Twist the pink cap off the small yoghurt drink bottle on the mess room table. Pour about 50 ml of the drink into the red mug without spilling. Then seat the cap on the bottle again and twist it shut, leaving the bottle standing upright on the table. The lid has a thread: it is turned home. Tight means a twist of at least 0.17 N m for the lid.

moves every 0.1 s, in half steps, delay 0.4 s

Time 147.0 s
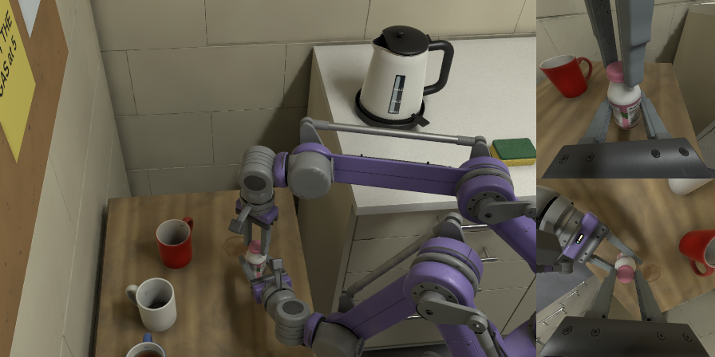C547 R499770447500600500416500555033e602702433 L497785454466534588593499536042e569687374

R500498500502394499500
R500498500500396500500
R500498500500396500500
R500498500500396500500
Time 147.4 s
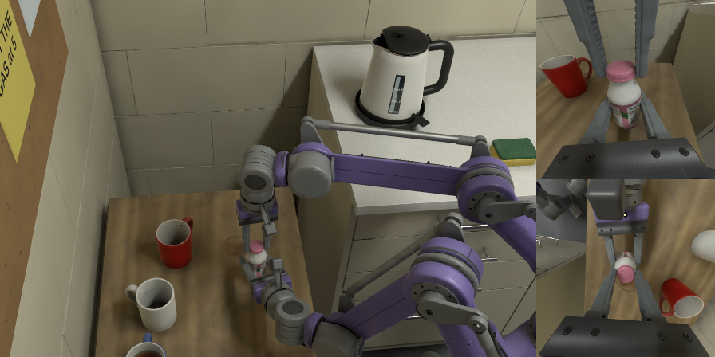C547 R499769447500600500405500469033e603702433 L497785454466534588593500536042e569687374

R500498500500396500500
R500498500500394500500
R500498500501394502500
R500498500501396502500
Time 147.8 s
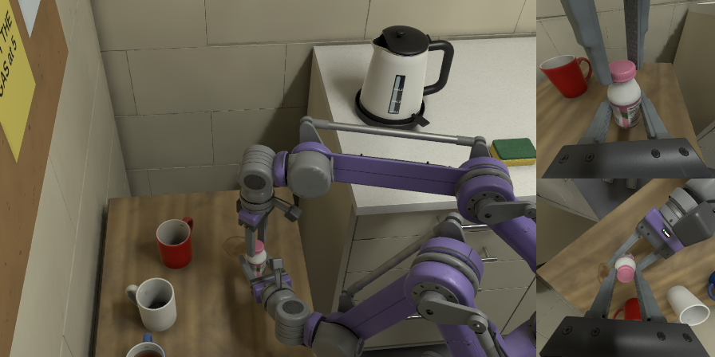C547 R499769447500600500456500410033e602702433 L497785454466534588593500536042e570687374

R499498498500396500500
R497498500500394500500
R500498500498394501500
R500498500498396501500
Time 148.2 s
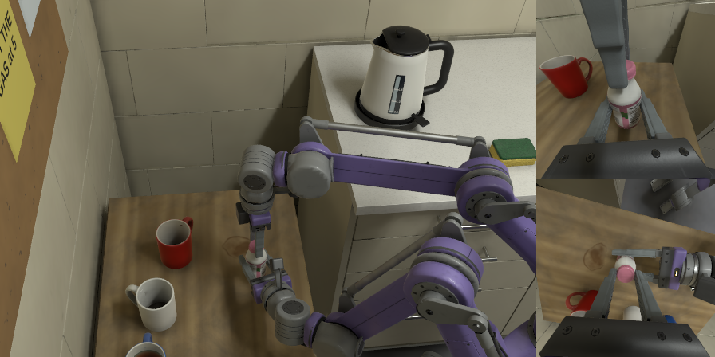C547 R500769447500600500534500406033e602702433 L497785454466534588593500536042e570687374

R500498500498396501500
R499498498498396501500
R499498498498396501500
R500498500498394501500
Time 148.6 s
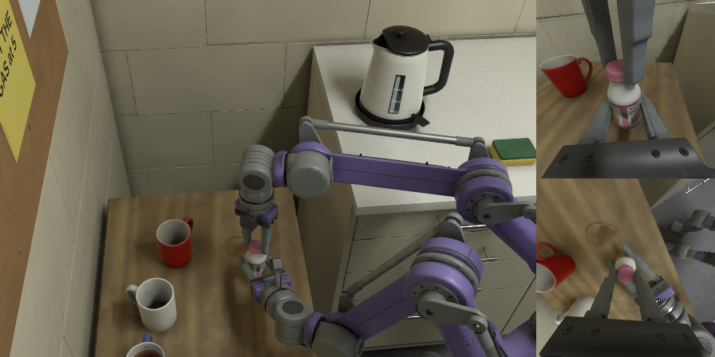C547 R499769447501600500591499460033e602703433 L497785454466534588593500536042e570687374

R500498500498394501500
R500498500498398501500 L500500500
R500500500500414500500
R500498500500434500500
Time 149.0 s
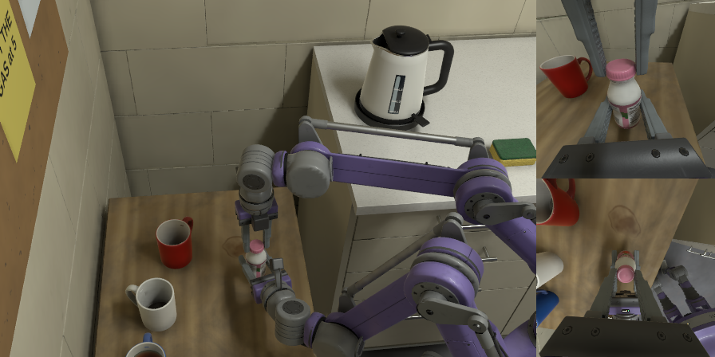C547 R499769447501600500596499528033e602703433 L497785454466534588593500536042e570687374

R500496500500462500500
R500494500 L500500500500498500500
R500496500500498500500
hold
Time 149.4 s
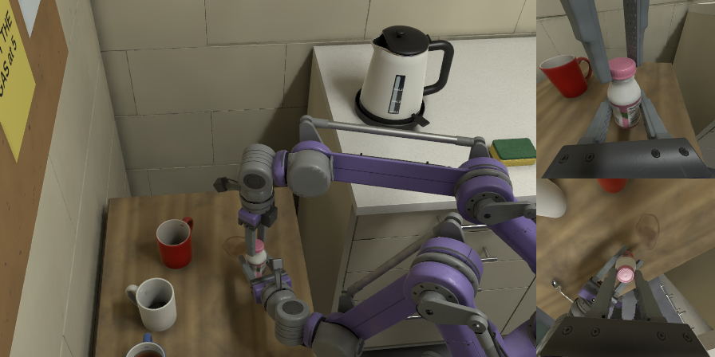C547 R499769447500600500546500589033e602703433 L497785454466534588593500536042e569687374

hold
R501490502
R505482509500502500500 L499498498
R510478528500506500500 L492496499498502501500
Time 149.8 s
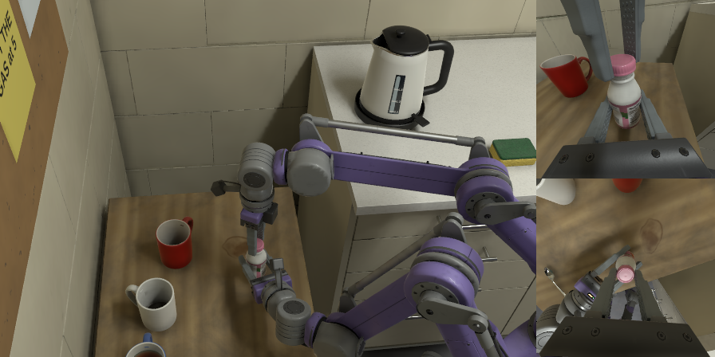C547 R499768447500600500536500593033e602703433 L497785454465534587593500537042e570687374

R516476546500510500500 L480492501
R518484552500510500500 L460486498497504502500
R519494549500508500500 L442480498495508507500
R513498536500506500500 L425476496492510509500
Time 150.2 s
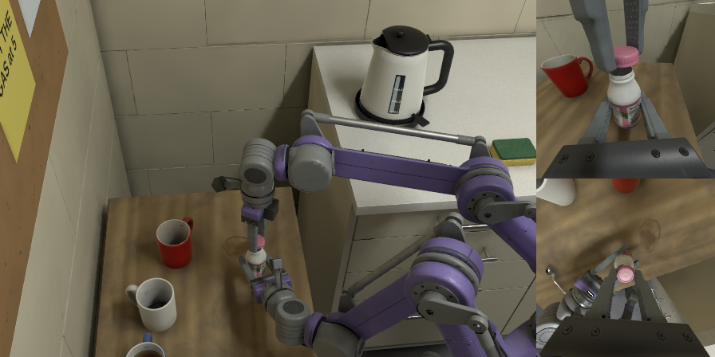C547 R500765449500600500537500593033e602702433 L497785454466534588593500537042e570687374

R506500521 L417472495489510512500
R503500510 L414470492487510513500
L414468492486510514500
L413468490482510516500
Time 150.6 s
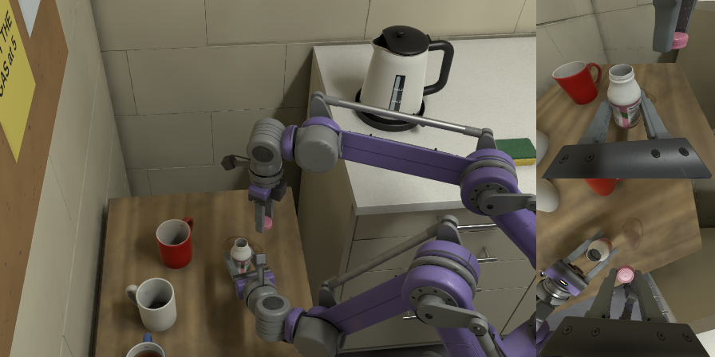C547 R504762459500600500543500590033e605701436 L486782454469536588595504532042e568688373

R500500500500502500500 L413470490480510516500
L412472488480510516500
L412478488480510516500
L410494490478508517500
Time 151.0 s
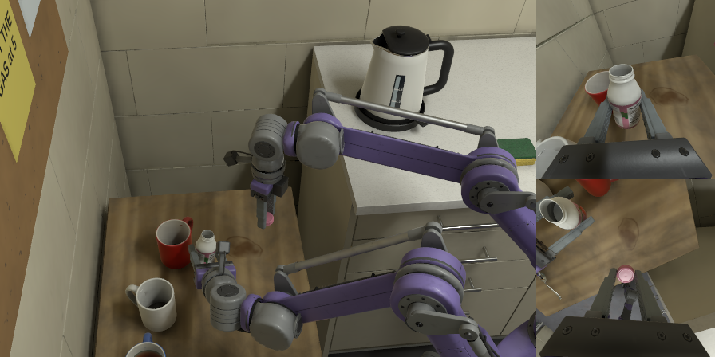C547 R505762461500600500544500590033e605700437 L467775452472543586596517523042e564690372

L413512497478508517500
L431532506480508516500
L452544510481506515500
L473538508486504511500
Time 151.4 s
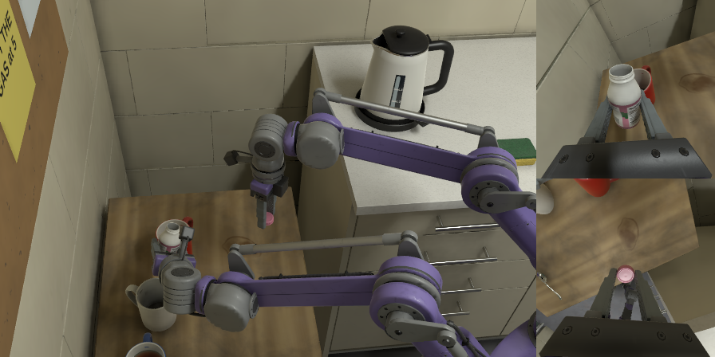C547 R505762461500600500545500589033e605700437 L447770449473553580594531511042e557696372

L487526506492502506500
L495512504497500502500
L500504500498500501500
hold
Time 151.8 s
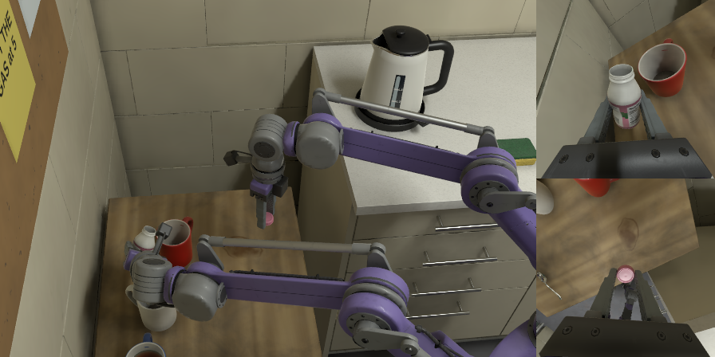C547 R504762461500600500545500589033e605700437 L433777451471562573590543500042e547707374

hold
hold
L507496502492500506500
L514494504486500514500
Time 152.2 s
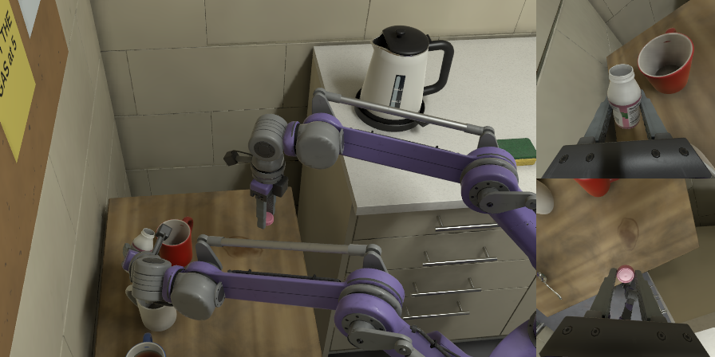C547 R504762461500600500545500589033e605700437 L432780451470563572589545498042e546710375

L517490509479498519500
L514490512478498520500
L510492510477500523500
L508492507477500523500
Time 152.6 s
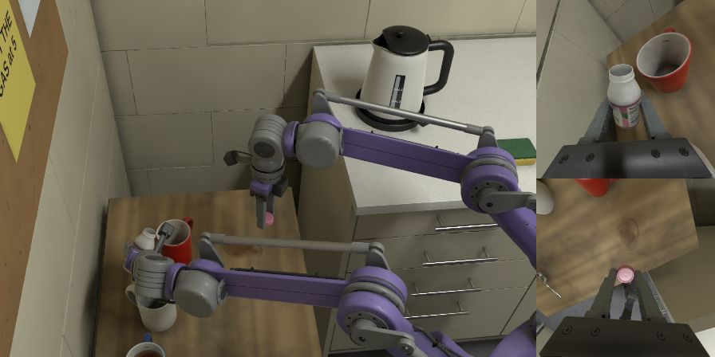C547 R504762461500600500545500589033e605700437 L433779451468565569588548496042e547709376

L504492505479500522500
L501492502479500522500
L501494502476500521500
L500494500476500521500
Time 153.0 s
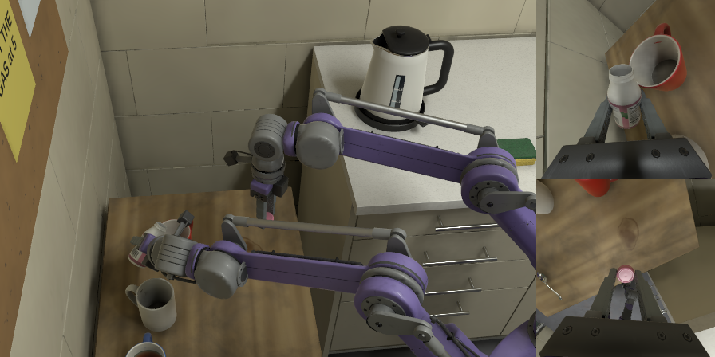C547 R504762461500600500545500589033e605700437 L436778453456569558579560487042e553702378

L500494500479500522500
L498494497479500522500
L498492497479500522500
L496492495479500522500
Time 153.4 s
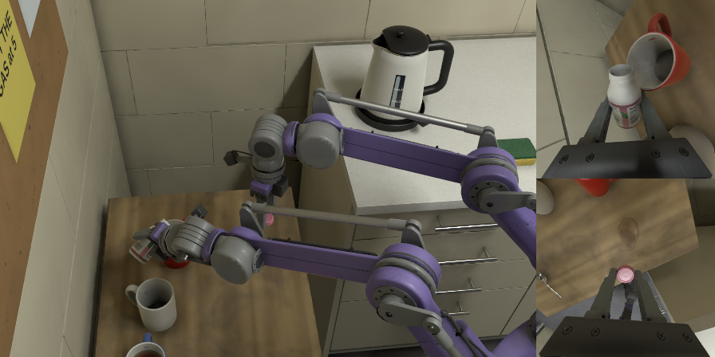C547 R505762461500600500545500589033e605700437 L437776454445570546568570476042e558699380

L498494497481498518500
L498494497486498514500
L499496498493500508500
hold
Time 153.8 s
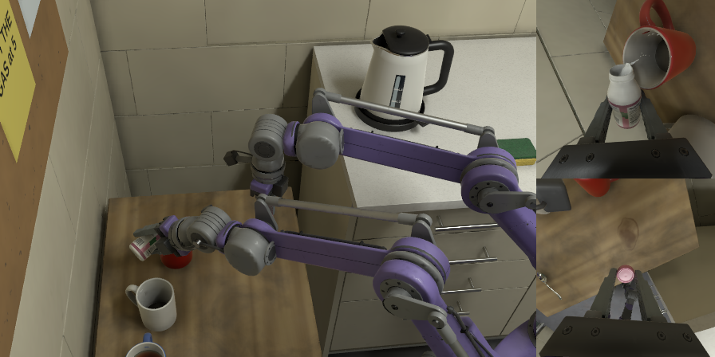C547 R504762461500600500545500589033e605700437 L436775453433566535555575464042e561697381

hold
hold
hold
hold
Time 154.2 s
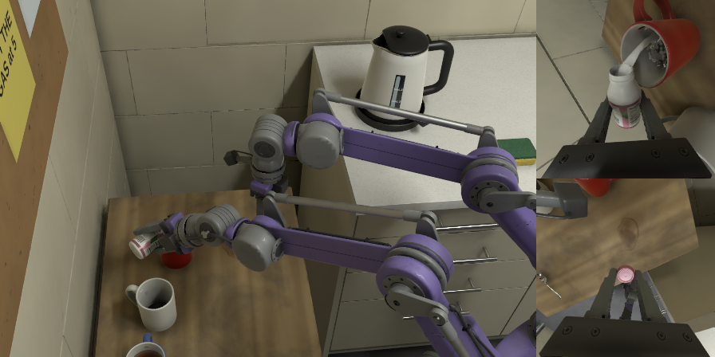C547 R505762461500600500545500589033e605700437 L436774453428562529549576458041e562696383

hold
hold
hold
hold
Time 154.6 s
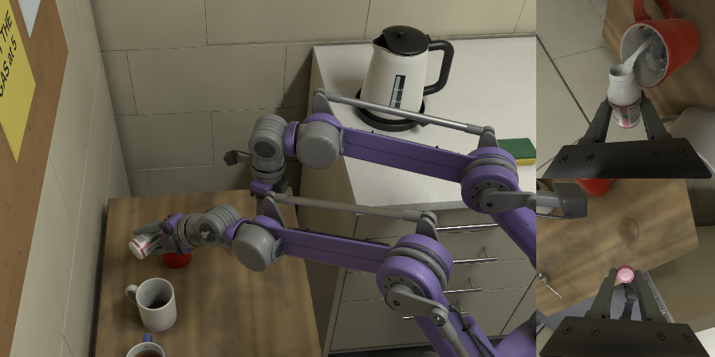C547 R505762461500600500545500589033e605700437 L436774453428562529549576458041e562696383

hold
hold
hold
hold
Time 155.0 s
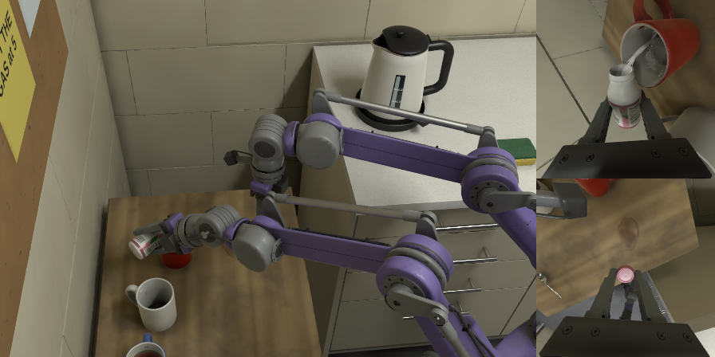C547 R505762461500600500545500589033e605700437 L436774453428562529549576458041e562696383

hold
hold
hold
hold
